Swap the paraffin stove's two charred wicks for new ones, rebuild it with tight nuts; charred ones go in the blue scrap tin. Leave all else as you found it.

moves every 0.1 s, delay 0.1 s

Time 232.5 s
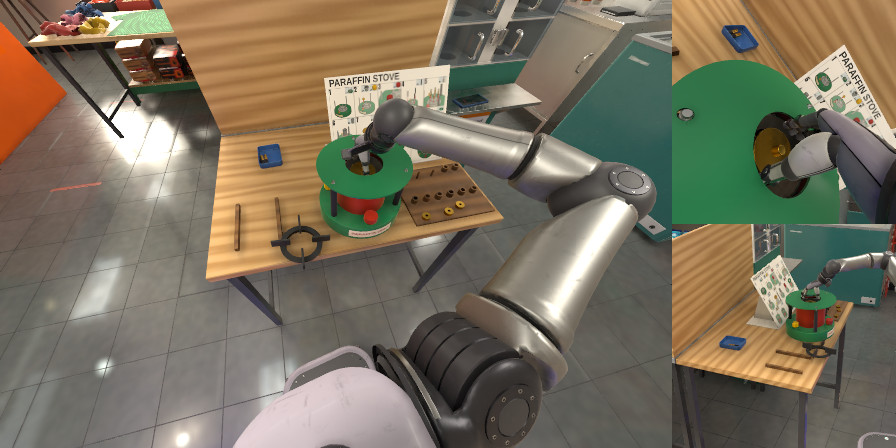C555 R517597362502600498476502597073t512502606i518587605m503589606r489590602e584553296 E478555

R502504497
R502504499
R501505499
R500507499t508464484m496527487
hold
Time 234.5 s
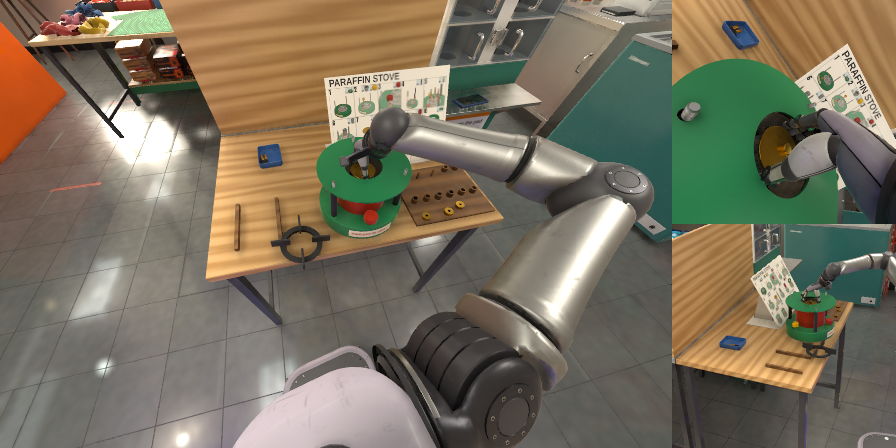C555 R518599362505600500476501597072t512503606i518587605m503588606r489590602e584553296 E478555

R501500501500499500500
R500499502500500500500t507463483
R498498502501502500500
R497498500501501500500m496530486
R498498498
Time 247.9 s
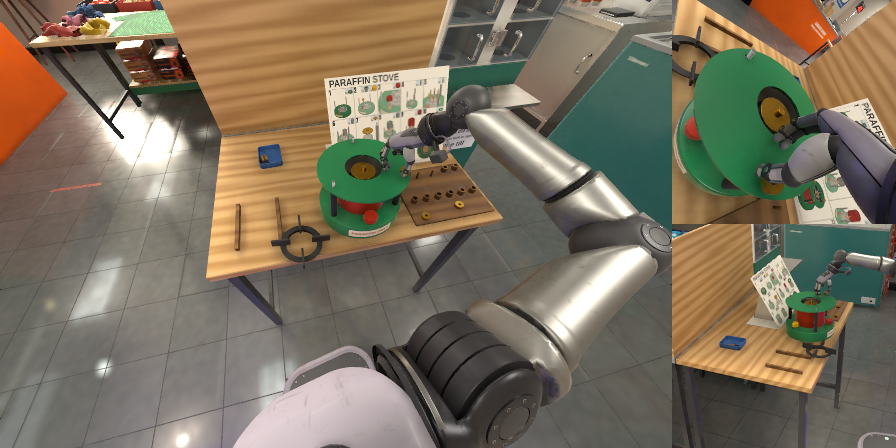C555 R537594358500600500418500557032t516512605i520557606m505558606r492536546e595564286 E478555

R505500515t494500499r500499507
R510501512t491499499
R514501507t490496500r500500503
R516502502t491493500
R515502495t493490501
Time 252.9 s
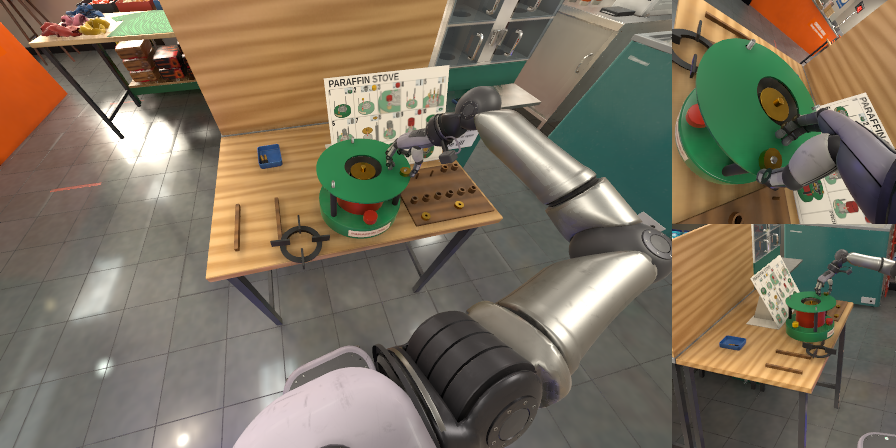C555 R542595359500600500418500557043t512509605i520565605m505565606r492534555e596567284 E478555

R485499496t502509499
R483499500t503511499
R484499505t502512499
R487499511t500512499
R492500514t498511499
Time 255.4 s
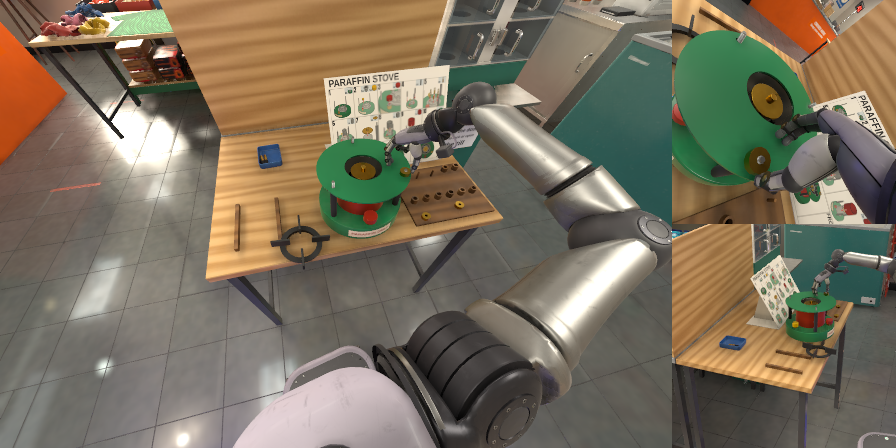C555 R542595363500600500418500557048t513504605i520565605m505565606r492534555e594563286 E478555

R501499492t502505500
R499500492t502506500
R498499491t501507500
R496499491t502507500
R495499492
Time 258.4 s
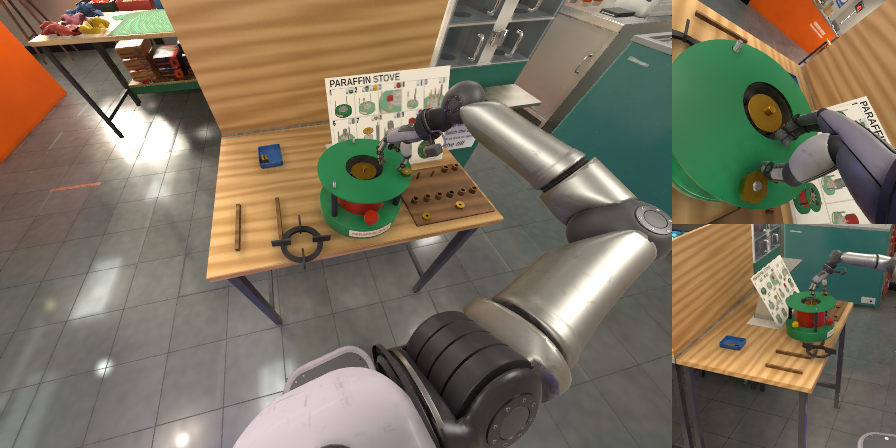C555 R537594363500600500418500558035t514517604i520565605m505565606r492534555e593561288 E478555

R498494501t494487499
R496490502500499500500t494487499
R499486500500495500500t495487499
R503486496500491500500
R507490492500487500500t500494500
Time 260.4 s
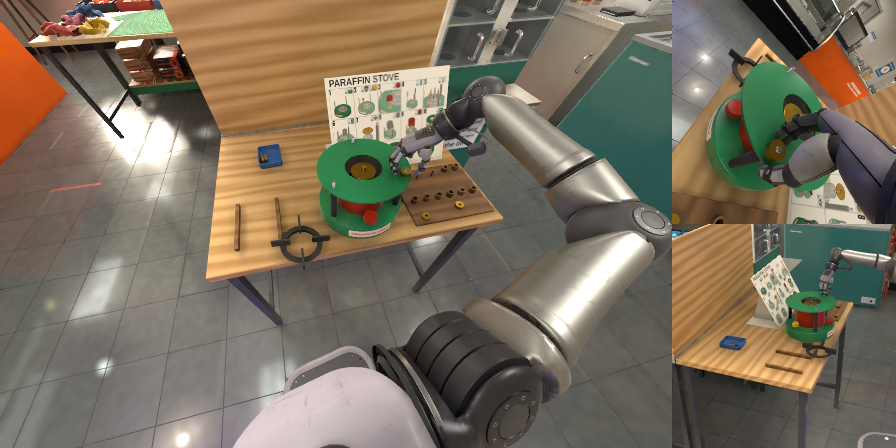C555 R545595357500600500401500512039t512514605i520565605m505565606r492534555e593561288 E478555

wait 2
Rt500505500i500495500m500494500
R497499499
R497498500t500505500i500494500m500494500
Rt500506500i500494500m500494500
R498499500t500505500i500494500m500494500
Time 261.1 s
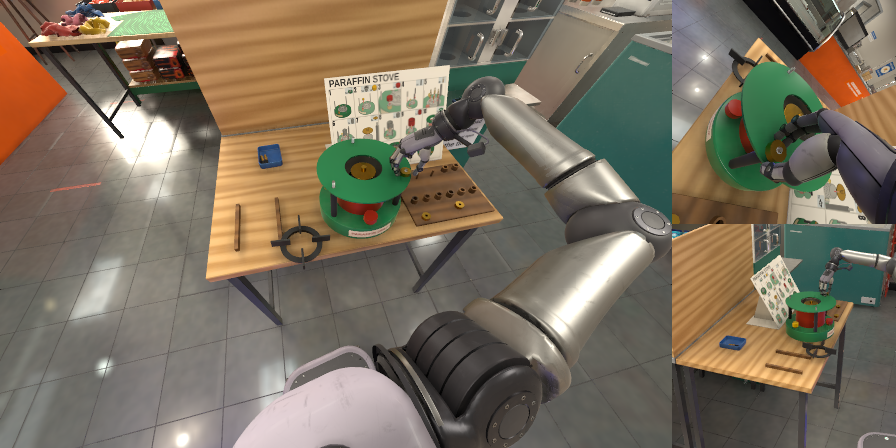C555 R545595357501600500401501512030t513517605i520560605m505560606r492534555e593561288 E478555

Rt500506500i500494500m500494500
R499499499500501500500t500501500m500499500
R499499499501505501500t501512496i499495498m500494497
R499500499501510501500t502525490i498489496m499488494r500500498
R499499499501514501500t504536483i497483493m499483491
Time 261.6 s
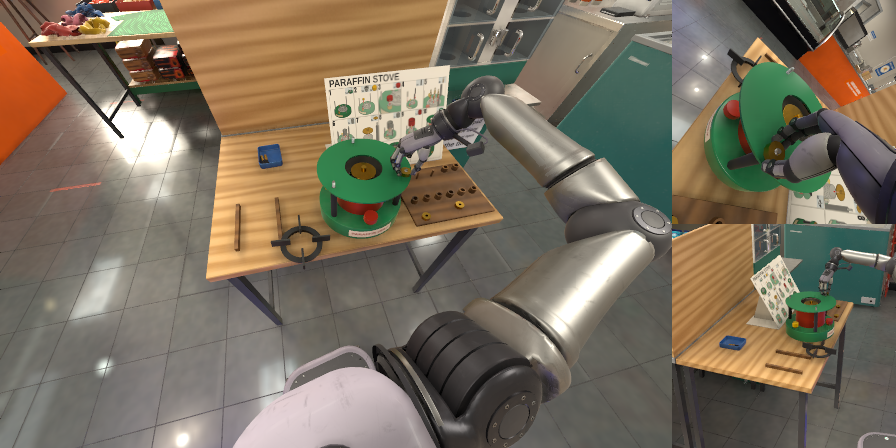C555 R545595357500600500401500513021t513521605i520554606m506555606r492534555e593561288 E478555

R499499499500516500500r500500497
R499499500500516500500t503526490i498488496m499486494
R499499500500516500500t503524491i498489496m499487494r500500498
R499499500500516500500r500500498
R499499500500516500500t505526490r500500498
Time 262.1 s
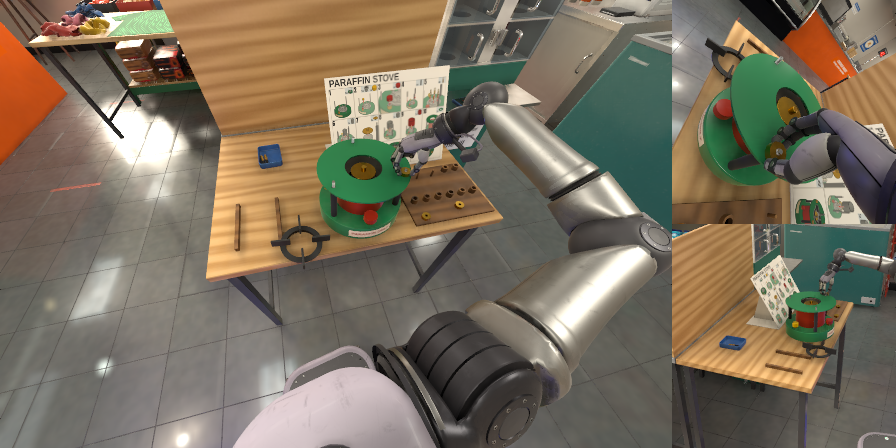C555 R545595357500600500406500533018t511523604i520553605m505554605r492534552e595565285 E478555

R499499500500516500500t505529488i498487496m499485493r500500498
R499499500500516500500t506532485i497486494m499483491r500500498
R499499500500516500500t507534484i497485494m499482491r500501498
R499499500500516500500
R499499500500516500500
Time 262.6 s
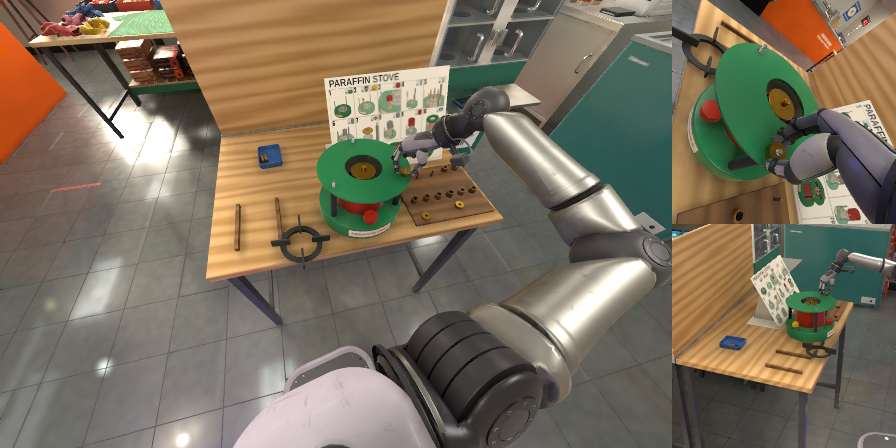C555 R544595357500600500414500550017t511524604i520552605m506555605r492534549e597569282 E478555

R500499500500516500500t508534483r500501499
R500499500500516500500
R499499500500516500500
R499498501500517500500
R499498501500517500500
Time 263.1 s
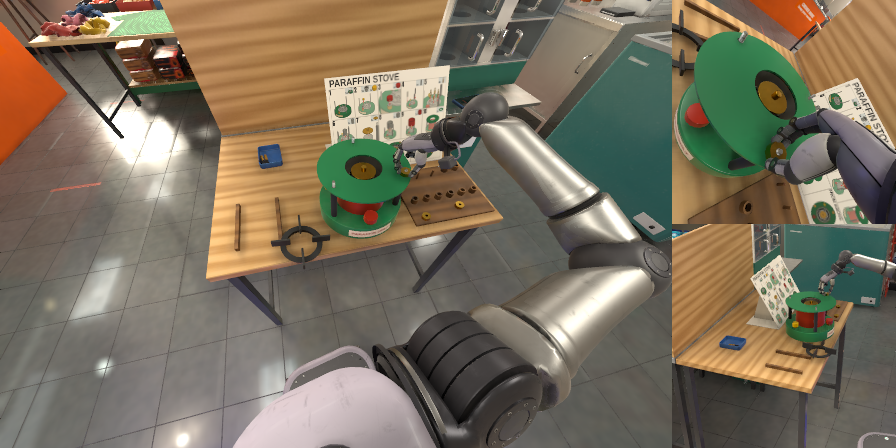C555 R545595357500600500428500569017t511524604i521552605m507555605r492536547e598571280 E478555

R500499501500516500500
R500499500501516500500
R500499501501516499500
R500499501500517499500t509533483m497480490
R500499501500517500500
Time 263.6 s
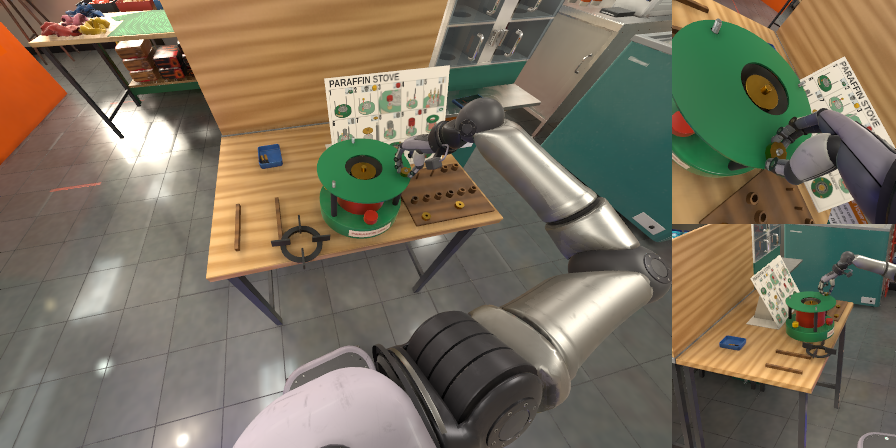C555 R544595357500600500445499583017t510524604i521552605m507555605r492536547e599573279 E478555

R500499501500516500500
R500499501500513500500
R500499501500509500500
R501499501500507499500
R501499501500506500500
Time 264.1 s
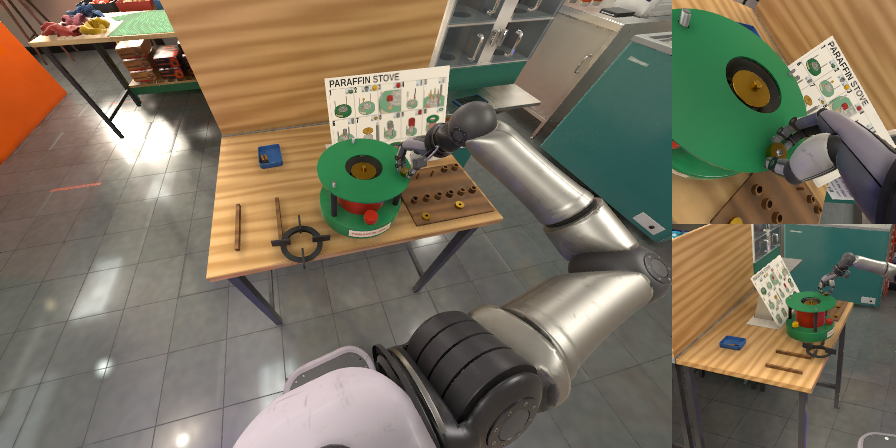C555 R544595357500600500461500592016t512524604i521552605m504555605r492536547e599573279 E478555

R501499501500506499500
R500499501500506500500
R500499501500506500500t508533484i496485493m502483491
R500499501500506500500
R499499500500506499500
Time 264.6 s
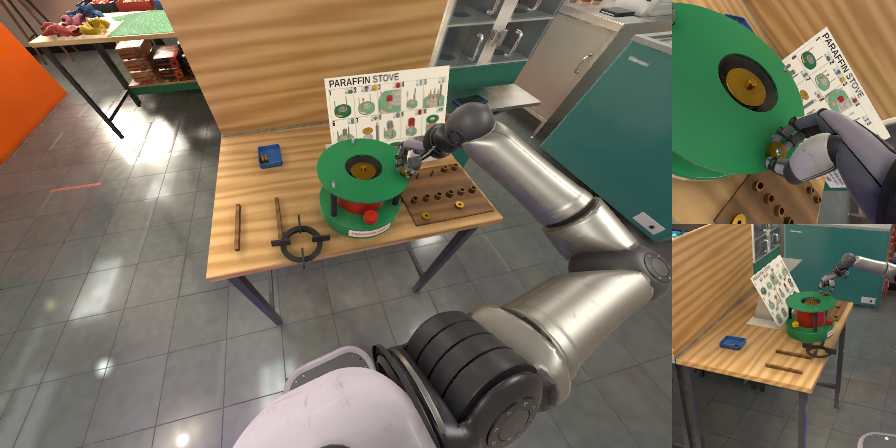C555 R544595357500600501468499595016t512524604i521552605m504554605r492536547e598573280 E478555

R499499500500506499500
R499499500500506499500
R500499500500507500500i497485494m496480490
R500499500500510500500
R500499500500512500500
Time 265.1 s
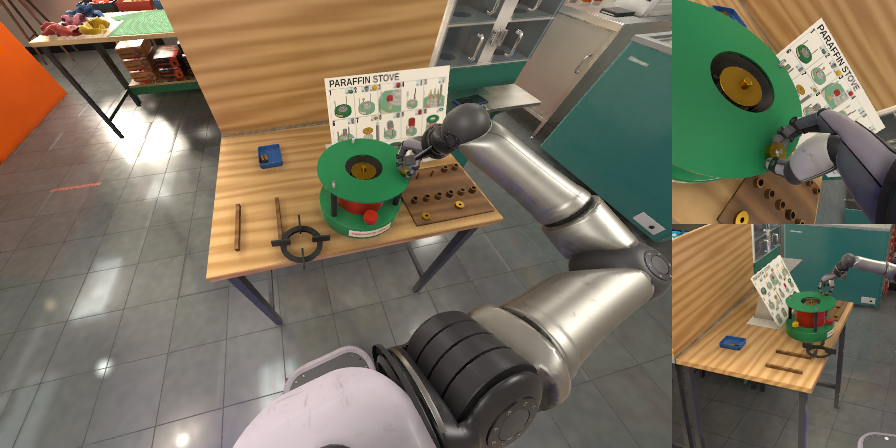C555 R544595357500600501475499597017t511524604i521552604m509555605r492536547e598572280 E478555

R500499500500511500500
R500499500500509500500t512534483
R501499500500507500500
R501499500500507500500
R501499500500506500500t513534483m494479490
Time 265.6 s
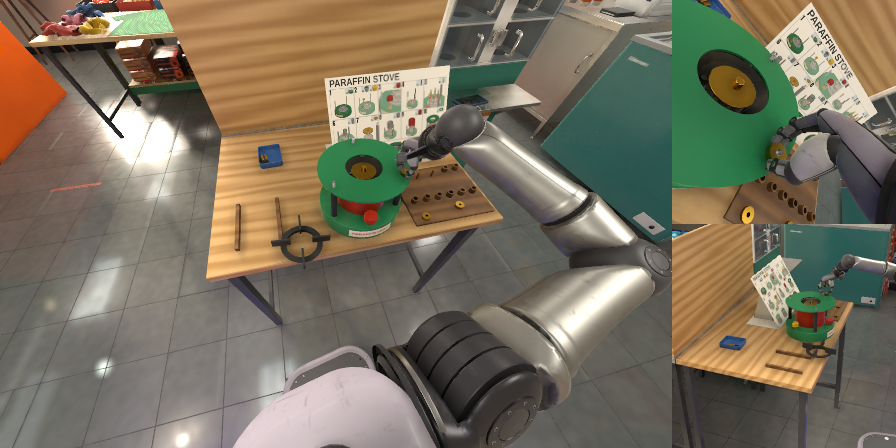C555 R544595357500600501487499599017t510524604i521551604m510555605r492536547e598571281 E478555

R499499500500499500500
Rt514535483m494479489
hold
hold
Rt512535482m500481491
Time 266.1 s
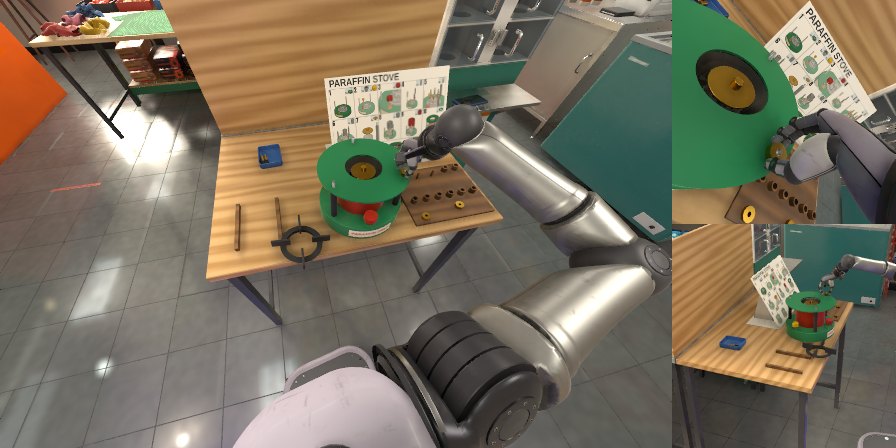C555 R544595357500600501488499599017t512524604i521552604m504555605r492536547e598571281 E478555

Rt509527489i497489496m501488495
Rt503510498i499496499m500496499
R499498499t499499500i500501500m499500500
Rt500498500i500502500m500502500
Rt501497500i500503500m500503500
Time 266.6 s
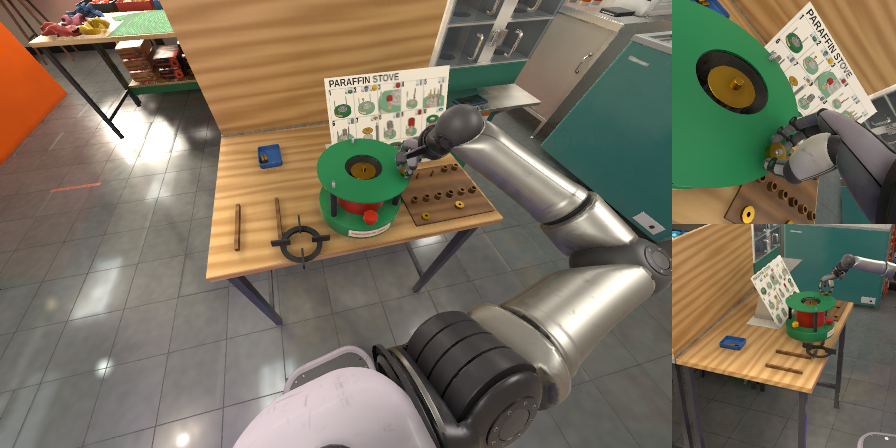C555 R544595357500600501488499599019t512522605i521553605m503554605r492536547e598571281 E478555

Rt501497500i500504500m500504500
Rt500492500i500510500m501509500r500499504
Rt500494500i499509500m502506500
R499500500i499505500r500499505
R499498500t500499500r500499505
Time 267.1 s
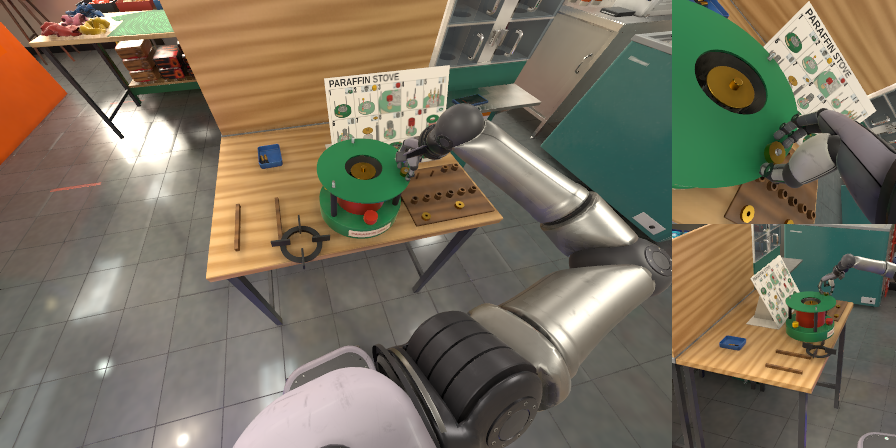C555 R544594357500600501488499599033t513516605i521561605m503562605r492535549e598571281 E478555

R499488500
R501477499500499500500t500501500
R512474497500495500500r500500501
R525480495500490500500t500499500i500501500m500502500
R536501493500486500500t500499500
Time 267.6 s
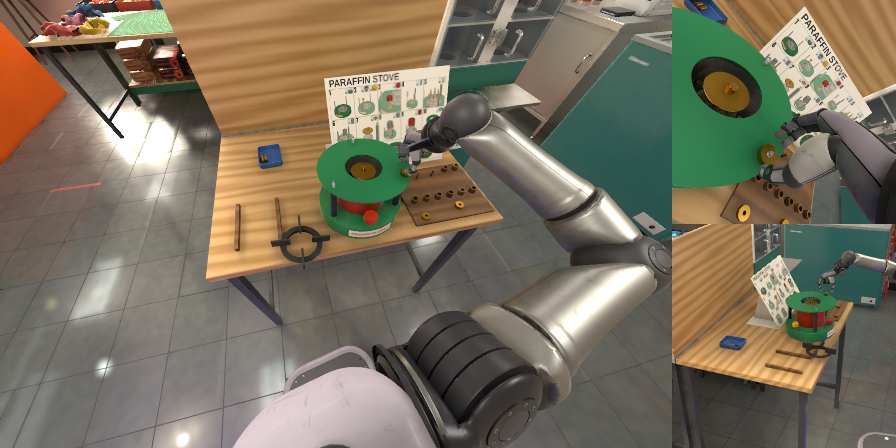C555 R545591357500600501488499599037t513514605i520564605m505563605r492534555e598569281 E478555

R540523492500484500500
R536543492500485499500
R530554493500487499500
R526560494500489499500
R524561495500491499500
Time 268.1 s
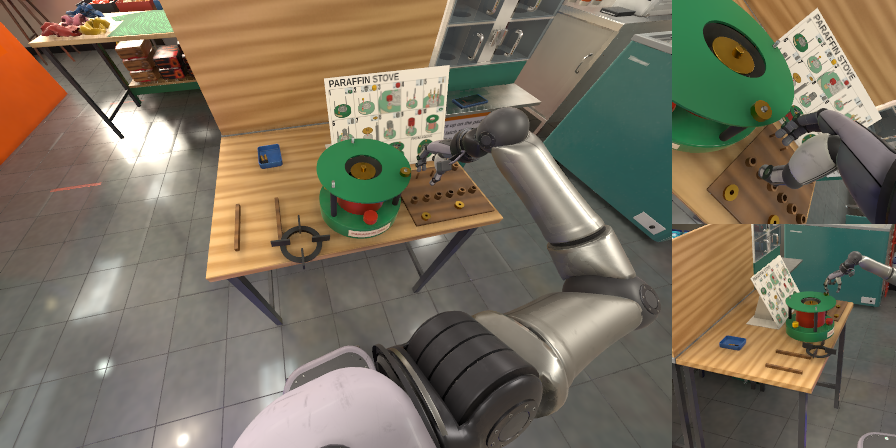C555 R559598354500600501468499595039t513514605i520565605m505565605r492534555e600583272 E478555

R523559495500492500500
R520553496500492500500
R516543496500493500500e497517487
R511531497
R506518498
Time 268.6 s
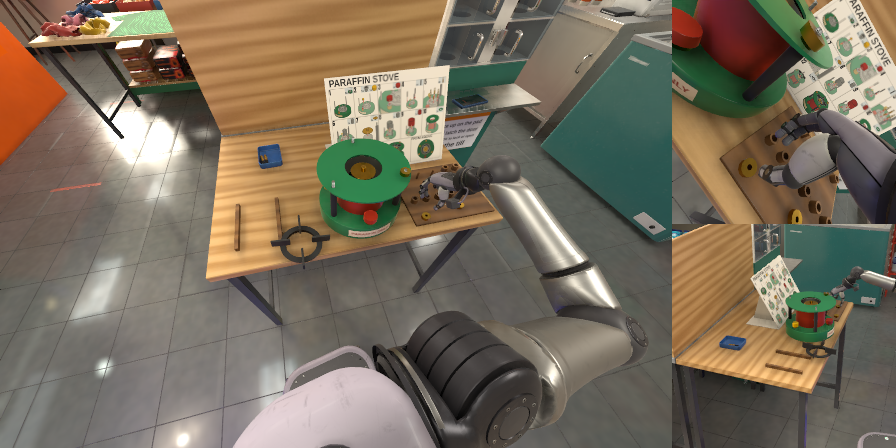C555 R568620352500600500457500590039t513514605i520565605m505565605r492534555e600593263 E478555

R502508499500499500500
hold
hold
hold
R499508499
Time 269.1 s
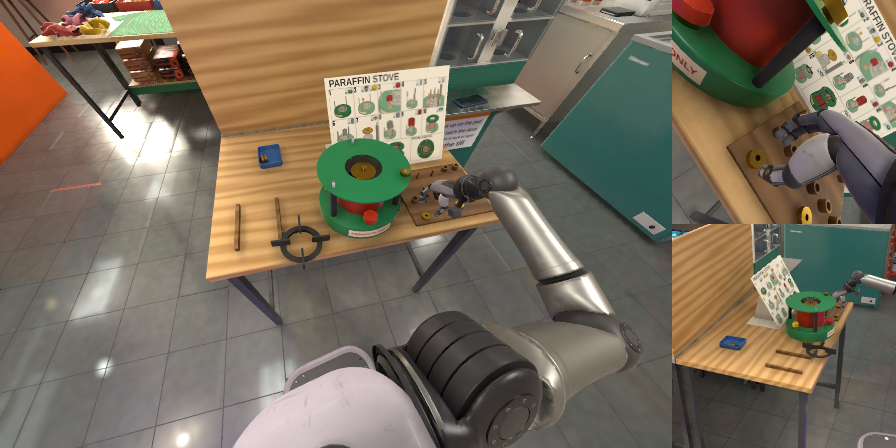C555 R570625352500600500455500589039t513514605i520565605m505565605r492534555e599595261 E478555

R500517499
R500523499
R500524499t500505500i500496500m500496500
R499521499m500495500
R499517499t500505500i500496500m500495500
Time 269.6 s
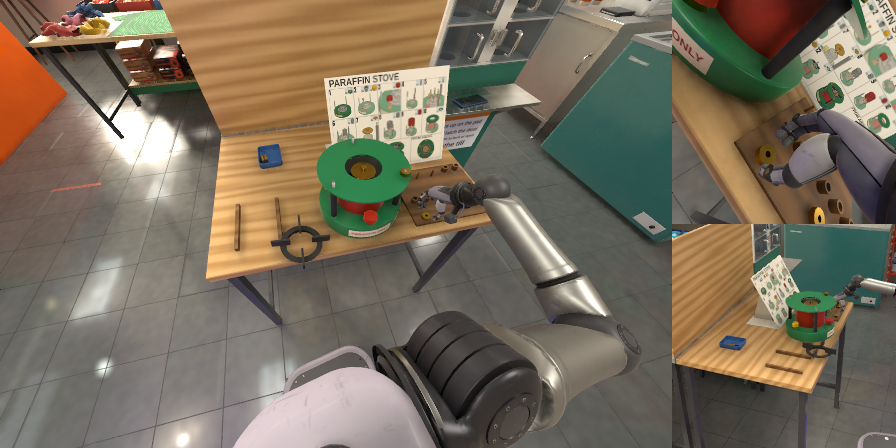C555 R570631352500600500455500589035t513516605i520563605m505563605r492534555e599596260 E478555

R499510500t500505500i500496500m500495500
Rt500504500i500496500m500495500
Rt500504500i500496500m500495500
Rt500505500i500496500m501495500
Rt500500499i500496501m501500500
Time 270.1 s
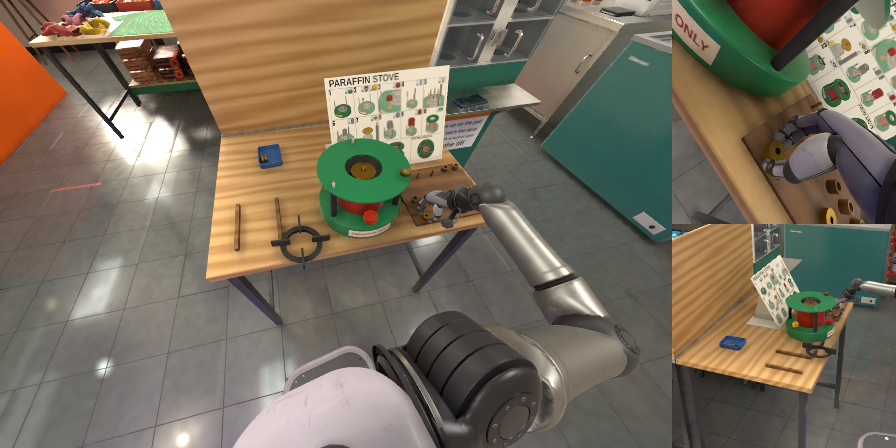C555 R570635352500600500455500589022t513522605i520557605m505556606r492534555e599596260 E478555

Ri499496500
Rt500506498i499499499m500496498
Rt501515496i499496498m499492497r500500498
Rt501514497i499497499m499493498
Rt501514497i499495499m499493498r500500497
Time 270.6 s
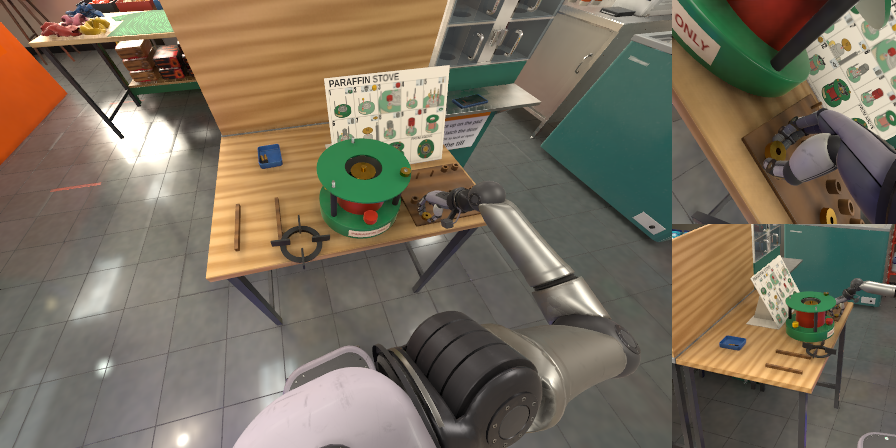C555 R570635352500600500455500589020t513523604i520555605m505555605r492534554e599596260 E478555

R499497499t501514496i499494498m500492497
R499485500t501514496m500491497r500500498e500499502
R498469500i499493498r500500498e500498504
R495450500t501515496r500500498e501492509
R490437499r500500498e502487513
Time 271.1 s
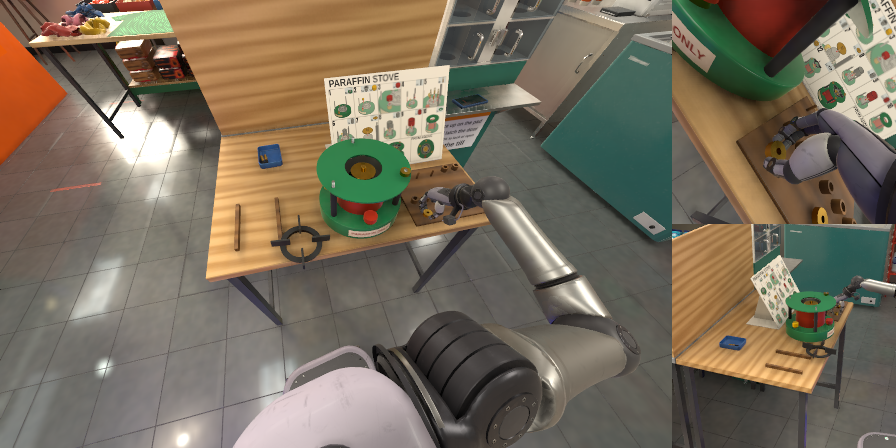C555 R570630352500600500455500589019t513524604i520555605m505555606r492534551e599596260 E478555

R483429498500499499500t500516495m500491496r500500498e503481518
R477427498500498499500m500490496r500501498e502477524
R472428497t500517495
R468430497499498500500i499493498
R461435496499497500500r500501499
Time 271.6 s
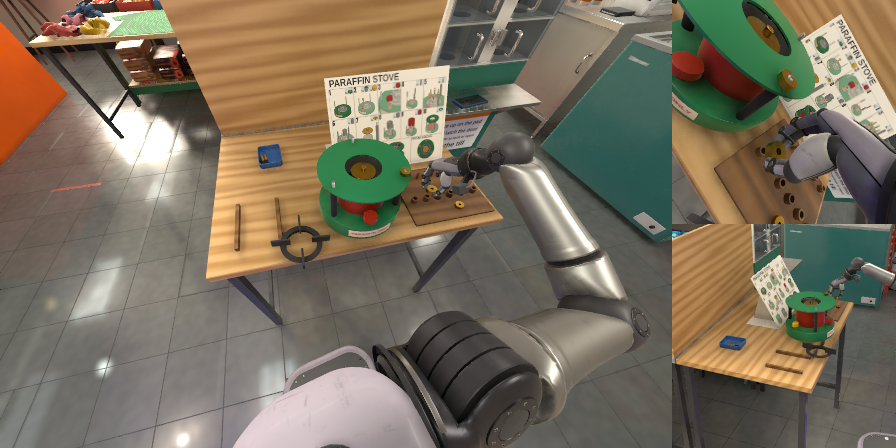C555 R562603351501600501454500589019t513524604i519555605m506555605r492535548e600589267 E478555

R453444496500496500500t501518494
R442461495500496500500
R433478495500496500500i499492498m499489496
R426491494500495500500t501519494
R424497494500495500500
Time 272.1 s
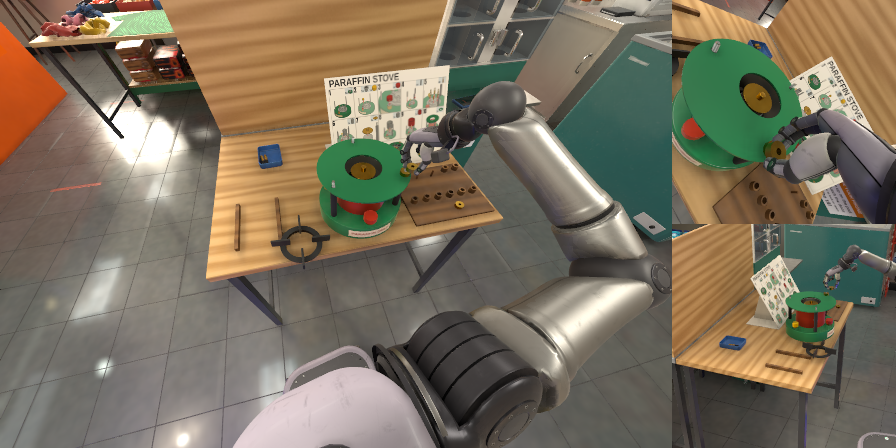C555 R545586350501600500450500587019t513524604i519555605m505555605r492536547e599574278 E478555

R422498493500494501500
R422499493500494501500
R425499494500495501500
R430500494500495501500
R443500495500496501500
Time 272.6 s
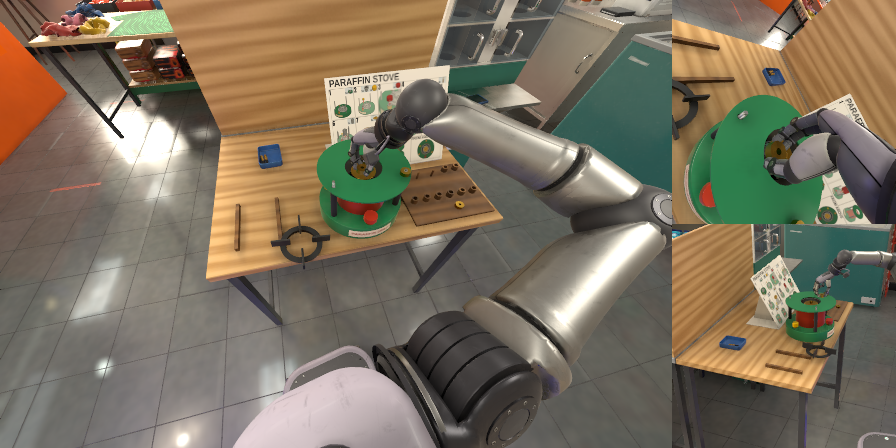C555 R513585348501600500444501583018t513524604i520555605m505555606r492536547e591555290 E478555

R458499496
R475499498500498500500
hold
hold
R498499499
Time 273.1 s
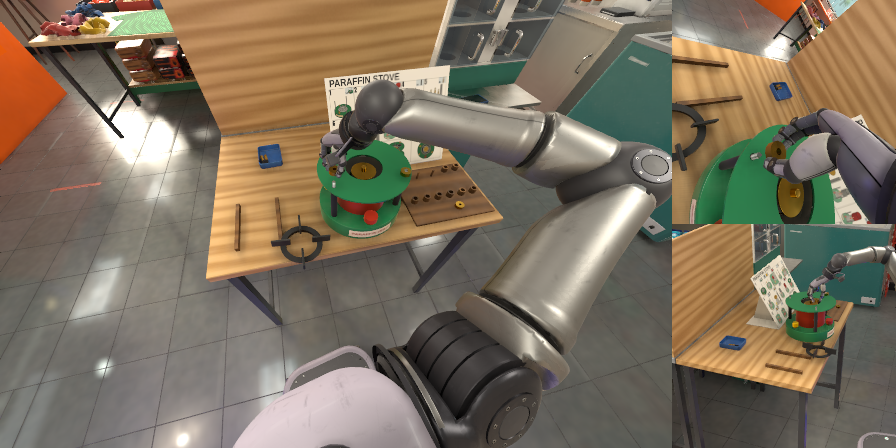C555 R499585347501600500441501581018t513524604i520555605m505555606r492536547e581545296 E478555

R499499499500500501500
hold
hold
R499500499
R499502499
R499504499
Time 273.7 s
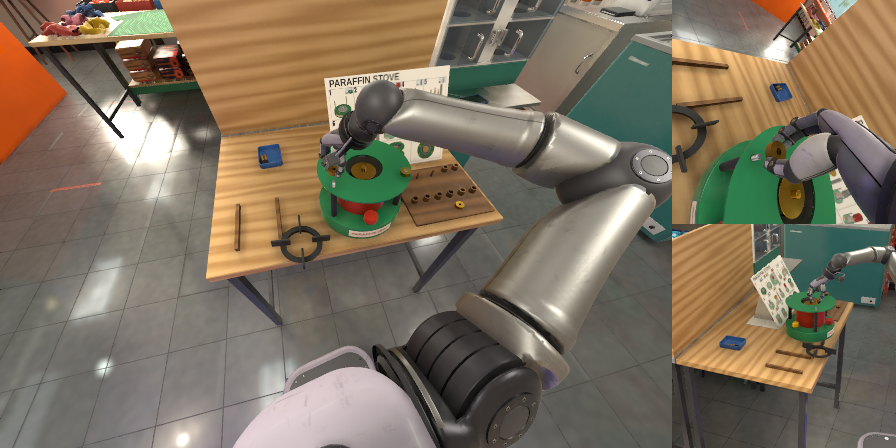C555 R499585347500600500441500580018t513524604i520555605m505555606r492536547e581545296 E478555

R499506499t500518494m500488495
R499506499
R499506499
R498506499
R499507499
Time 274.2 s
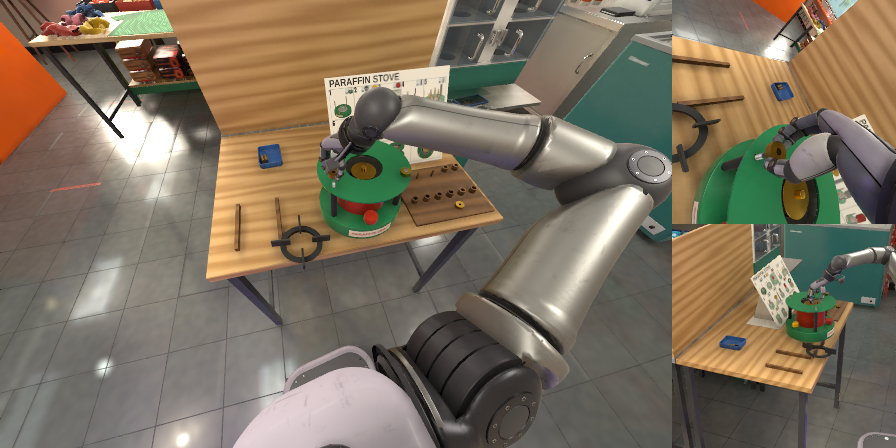C555 R499587347500600500441500580018t512524604i520554605m505555606r492536547e581546296 E478555

R499507499
R499507499
R499507499
R499507499
R499507499
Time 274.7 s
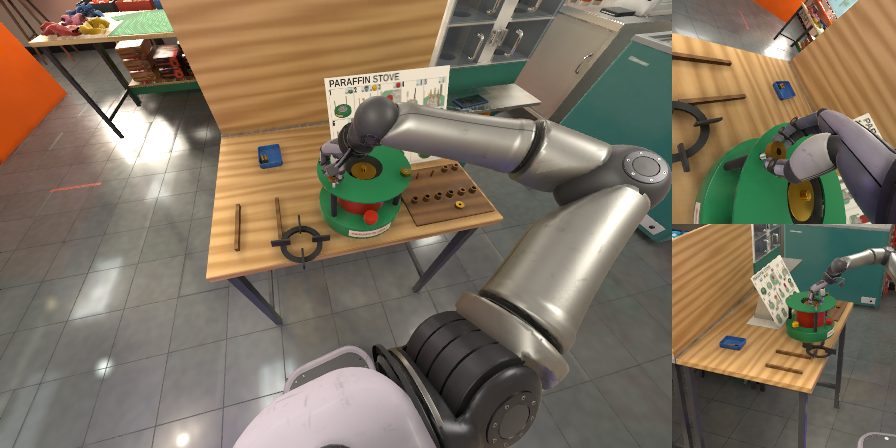C555 R499590347500600500441500581018t512524604i520554605m505555606r492536547e581547297 E478555

R499507499
R499506499
R499506499
R499506499
hold
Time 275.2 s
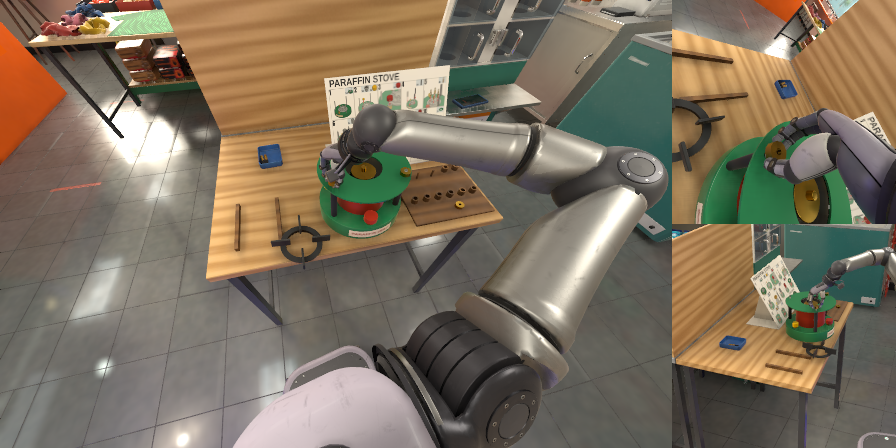C555 R499593346500600500441500580018t512524604i520554605m505555606r492536547e582547297 E478555

hold
hold
R499500500
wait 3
R491501505t500514496i500495498m500491496
R483501510t500505499i500498499m500497499
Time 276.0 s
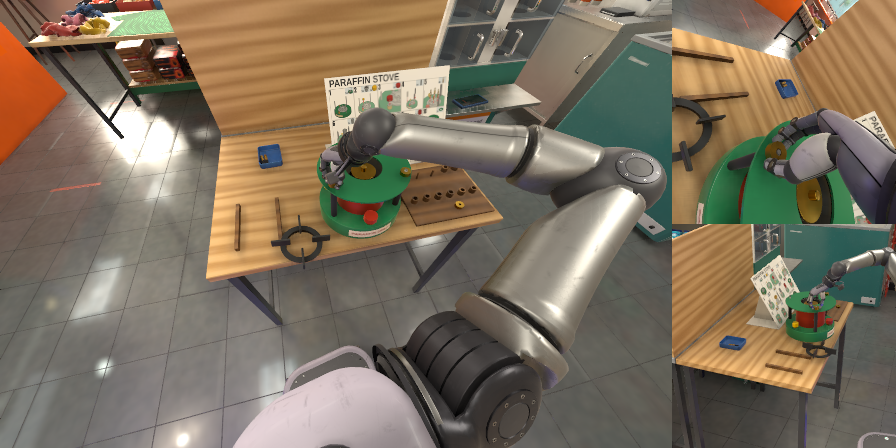C555 R499594347500600500441500580018t512523604i520554605m505555605r492536547e582548297 E478555

R479501513t501500500i500501500m500501500
R478501513t501502499i500505501m500505501e481493513
R482502515t502506499i500506501m500507501e485497511
R488501517t500508499i500506501m500506501
R497501518t497506499i500508500m500508500r500499504
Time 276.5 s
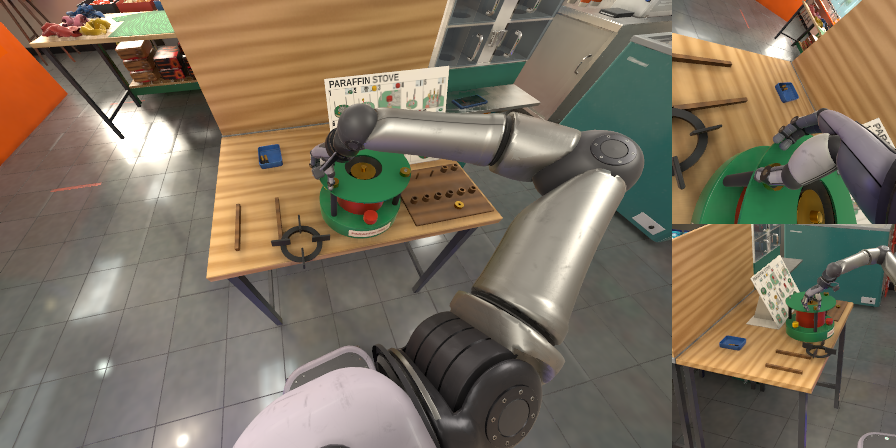C555 R493594351500600499441501581035t516510605i520557605m505558605r492536547e576545302 E478555

R504500516t495504499i500507500r500498505
R510500512r500498505
R514501508t492500499r500499504
R516501502t492497500r500500503
R515501496t493494500
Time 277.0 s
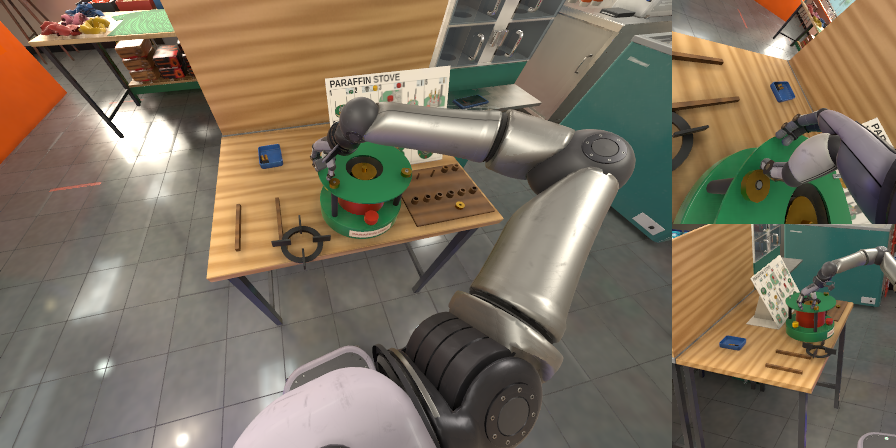C555 R494594355500600500441500581032t515520604i520564605m505565605r492533553e575545302 E478555

R512500490t495492501
R507500486t498491501r500500501
R501500483t500491501
R496499484t502494500
R490499487t504497500
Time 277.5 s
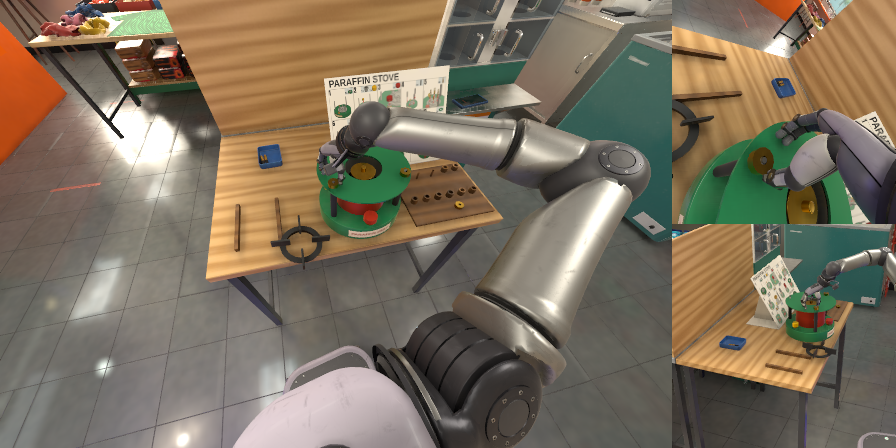C555 R498595352500600500441500581040t506512604i520564605m505565605r492534555e579547299 E478555

R486499491t507498501
R484499496t508501501
R483499502t509505501
R486499508t509509500
R490500513t506512500
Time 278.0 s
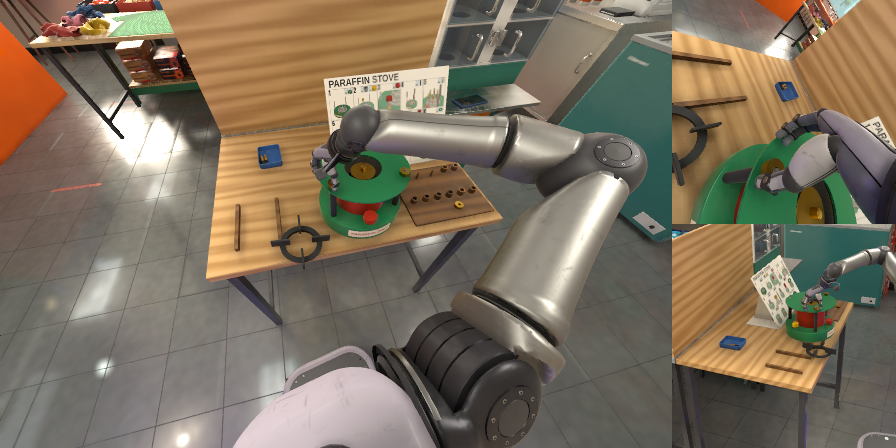C555 R494595350500600499441501580048t510504604i520564605m505565605r492534555e576545301 E478555

R496500516t502514500
R503500516t499513500
R509500513t496510499
R513500508t493506499
R514500502t492501500
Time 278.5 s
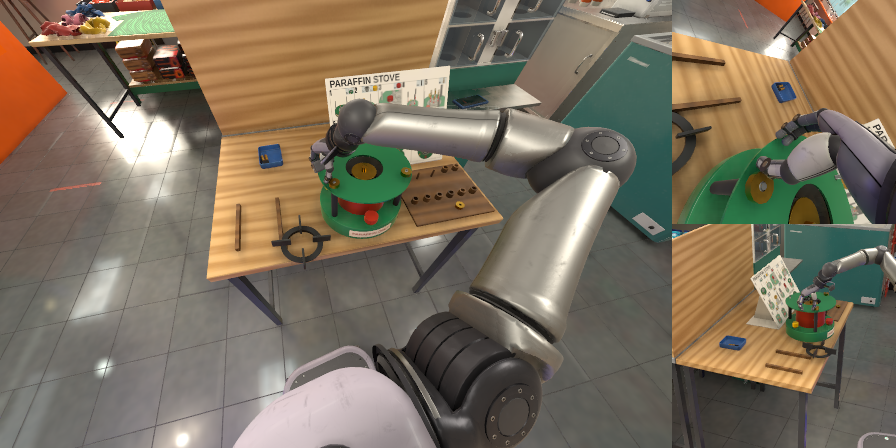C555 R493595354500600499441500581033t520519604i520564605m505565605r492534555e574545302 E478555

R514500496t492497500
R511500491t493493501
R508501487t495491501e511508494
R502501484t497488501
R497500483t500487501
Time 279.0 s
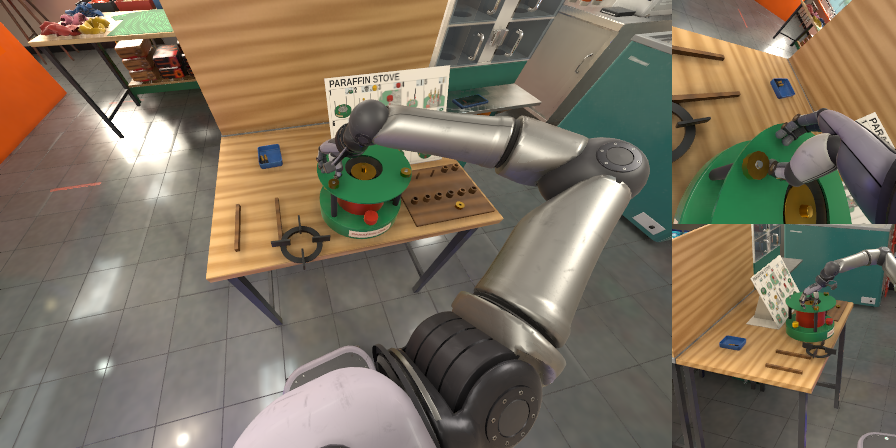C555 R498595353500600500441500581029t508523603i520564605m505565605r492534555e578546299 E478555

R491500486t503487501
R486499489t507490501
R483499495t510495501
R483499501t511501501
R486499508t510506501
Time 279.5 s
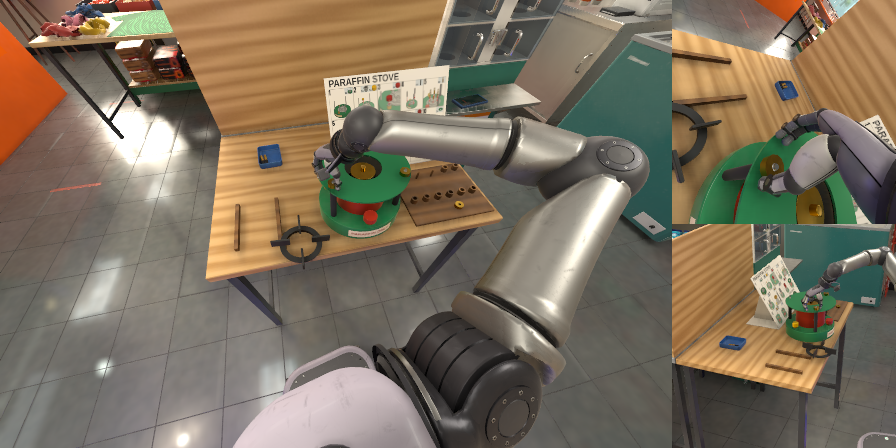C555 R495595350500600500441500580048t507504604i520564605m505565605r492534555e577546300 E478555

R490499513t507509501
R496499515t503512500
R503500515t499513500
R509500513t496512500
R513500509t494509500
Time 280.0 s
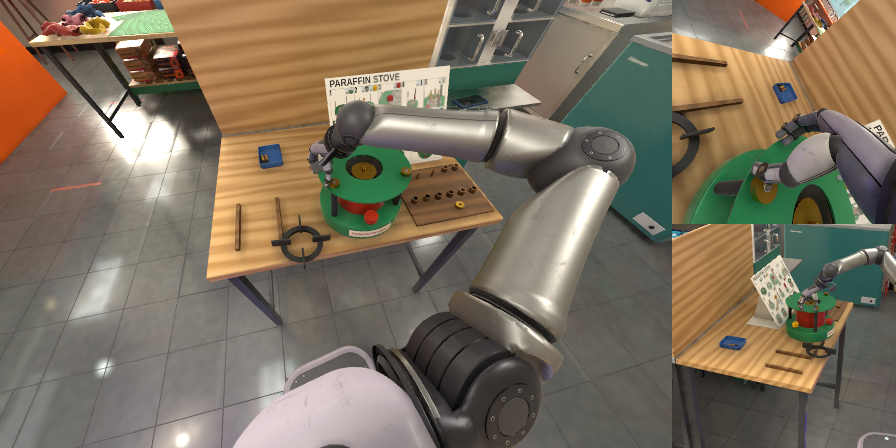C555 R493595354500600499441500581039t522513604i520564605m505565605r492534555e574545302 E478555

R515501503t492504500
R515501497t490499500
R512501491t490495500
R508501486t492491500
R502500484t495488501
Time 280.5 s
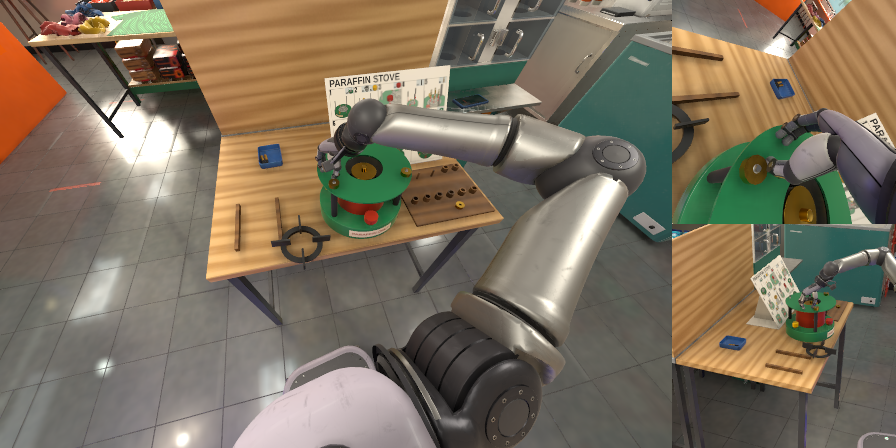C555 R497595354500600500441500581027t511525603i520564605m505565605r492534555e577546300 E478555

R497500484t499487501
R496500487t502488501
Rt506491501
R497499495t509495501
Rt510499501
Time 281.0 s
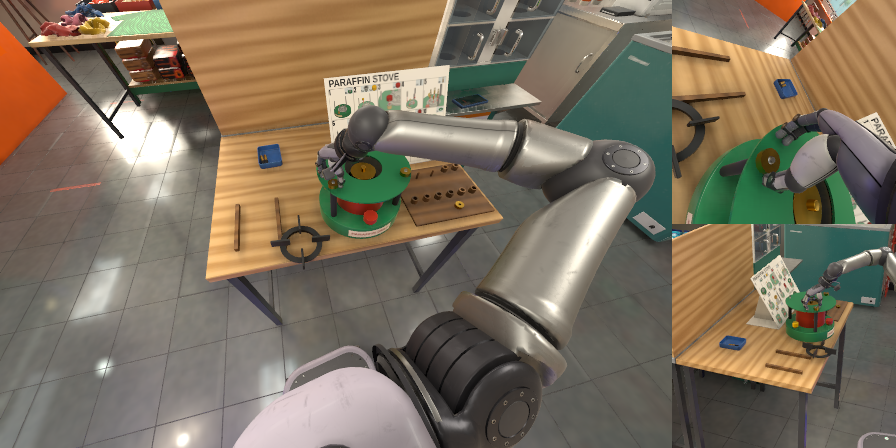C555 R497595350500600500441500580042t505510604i520564605m505565605r492534555e579547299 E478555

Rt508502500
Rt505504500
Rt503506500
R496499499t503507500
R494500497t502508500
R492500497t502508500
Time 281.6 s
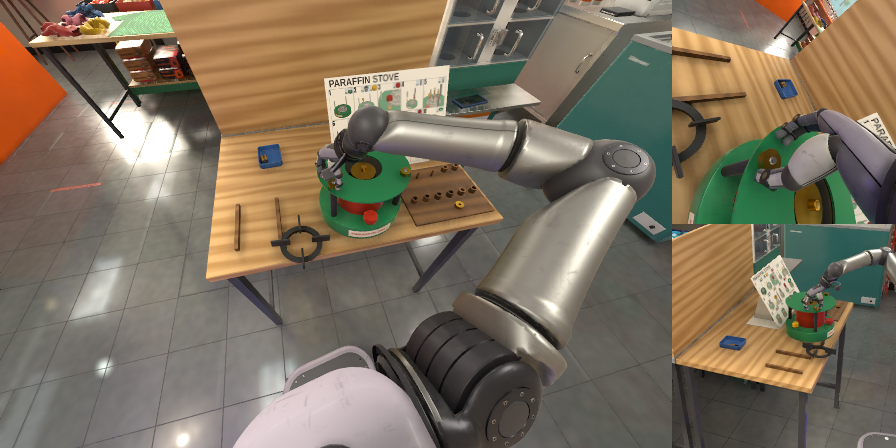C555 R497595350500600500441500580044t514508604i520564605m505565605r492534555e579547299 E478555

R490500498t501510500
R490500499t501510500
R490500501t501511500e493499505
R491500504t500511499e494500505
R492500505t499511499
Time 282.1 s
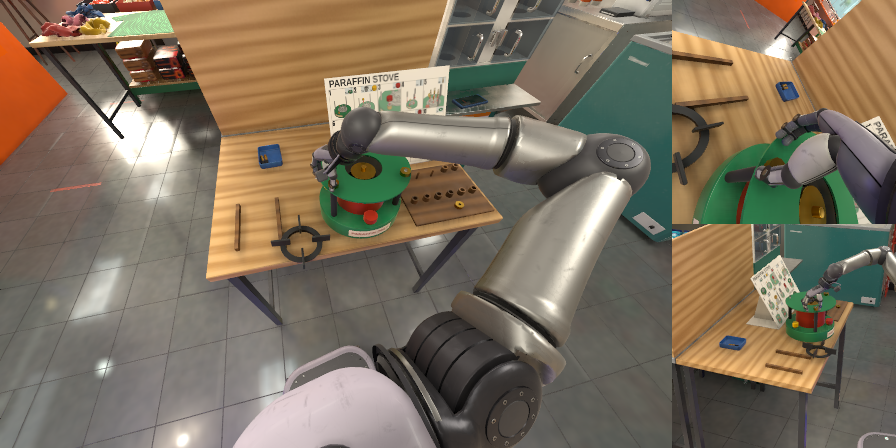C555 R494595349500600500441500580041t516511605i520564605m505565605r492534555e577545300 E478555

R493499507
R494499507t497508499
R495500508t496505499
R497500508t495503499
R499500508t495499500
